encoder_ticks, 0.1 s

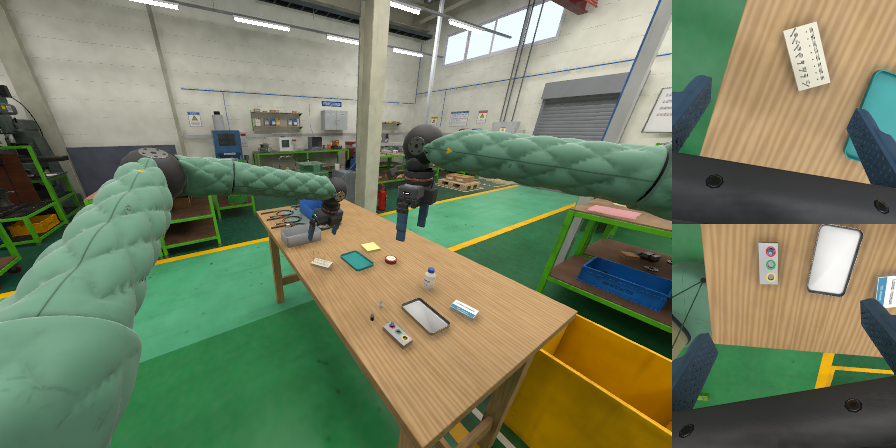R joints 107 19 -88 94 -73 96 4, 735 92 340, -1 0 -100, 95 -31 -1, 110. L joints 117 47 -124 88 89 -82 98, 897 445 188, 12 32 -94, 87 -48 -6, 104. Torso joints 637. Camera 150 43 583, 84 39 -38, 42 -91 0
3270,2265,1042,3120,1215,3138,2094,110,3375,2579,632,3047,3056,1115,3162,104,637

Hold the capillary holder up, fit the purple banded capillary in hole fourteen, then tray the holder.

3285,2266,1028,3123,1223,3124,2269,110,3349,2516,625,2992,3052,1116,3273,76,636
